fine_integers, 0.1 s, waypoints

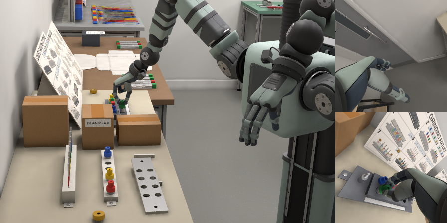R 280 -596 73, 0 0 -100, 70 -71 -1, 8, tips 13 28 105, 20 50 105, 6 47 105, -9 36 48. L 470 381 330, 0 0 -100, -97 -23 0, 81, tips 13 10 103, 18 -89 104, 3 -89 105, -11 -90 102. Base. Camera 1155 1148 718, -49 -80 -33, -86 51 4
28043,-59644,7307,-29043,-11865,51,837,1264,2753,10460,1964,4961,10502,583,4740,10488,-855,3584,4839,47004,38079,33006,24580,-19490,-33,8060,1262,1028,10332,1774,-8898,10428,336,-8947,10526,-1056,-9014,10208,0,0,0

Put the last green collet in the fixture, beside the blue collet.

28051,-59679,6606,-29032,-11870,53,0,1369,3497,10220,1887,4562,10396,562,4480,10372,-853,3535,4892,46986,38077,33013,24507,-19559,-57,8060,1261,1028,10332,1774,-8898,10428,336,-8947,10526,-1056,-9014,10208,61,42,4
